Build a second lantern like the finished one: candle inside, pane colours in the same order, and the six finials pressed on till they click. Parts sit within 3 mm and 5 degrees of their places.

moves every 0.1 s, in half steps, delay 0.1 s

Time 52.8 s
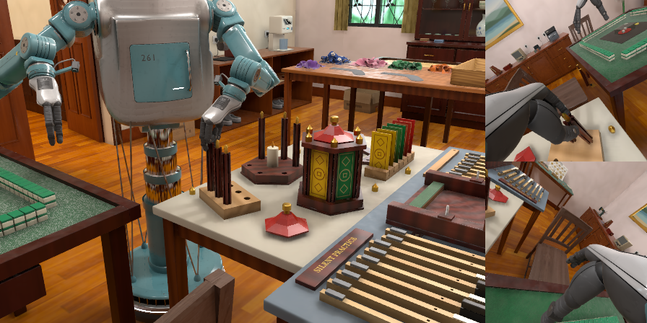C520 R387577523500600500538500407096t515488623i521606624m504606625e324554587 L480593547483598511551499586011t515473624i515437626m506457574e518563629

L500496500t500496499i500504498m500500499
L500490500t501494498i501507497m500500497
L502474499t501493498i501506498
L504456501t501492499i501506499m500500497
L510438508i501506499m500500497
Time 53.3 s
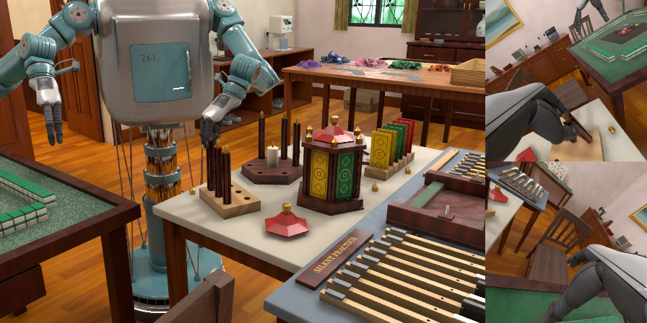C520 R387577523500600500538500407096t515488623i521606624m504606625e324554587 L480590547483598511551499586009t515472624i516439625m506457571e519561628

L522426513m500500497
L539428521500502500500i501508498m500500497
L556438531m500500497
L573456543501502502500m500500497
L585476550501504502500
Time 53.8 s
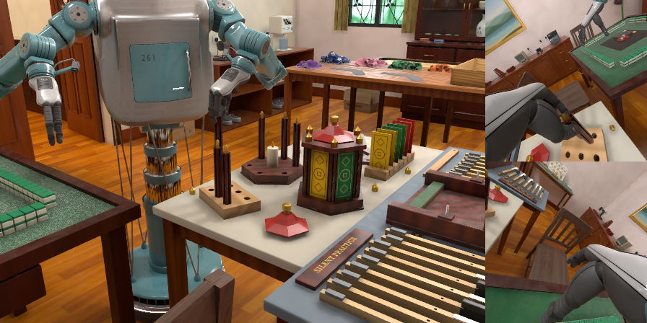C520 R387577523500600500538500407096t515488623i521606624m504606625e324554587 L489573553483598511552500586009t515472625i515439626m507457567e528556631

L592496552m500500497
L595508554502504499500
L595516556
L595520556500504500500m500499499
L590524553500504500500
